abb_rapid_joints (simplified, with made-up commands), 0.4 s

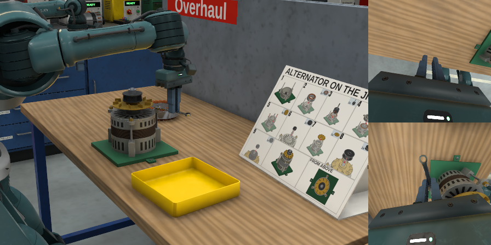R joints 99 15 -106 81 -79 79 -48, 499 -36 136, -1 0 -100, -93 -36 1, 9. L joints 126 88 -117 123 -84 97 -141, 331 383 197, 0 0 -100, 7 -100 0, 14. Torso joints 404. Base. Camera -105 -1289 547, 43 85 -31, 89 -45 1
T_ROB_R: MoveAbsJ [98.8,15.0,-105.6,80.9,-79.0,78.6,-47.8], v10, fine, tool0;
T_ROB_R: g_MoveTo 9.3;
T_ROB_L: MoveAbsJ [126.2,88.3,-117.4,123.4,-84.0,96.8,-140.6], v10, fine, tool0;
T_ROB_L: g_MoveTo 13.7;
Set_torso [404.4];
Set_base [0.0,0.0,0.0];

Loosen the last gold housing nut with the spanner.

T_ROB_R: MoveAbsJ [97.4,12.5,-104.5,75.7,-79.4,79.3,-64.0], v60, fine, tool0;
T_ROB_R: g_MoveTo 0.0;
T_ROB_L: MoveAbsJ [127.8,75.8,-122.5,129.8,-80.2,88.0,-124.0], v200, fine, tool0;
Set_torso [406.2];
Set_base [-0.1,0.0,0.0];
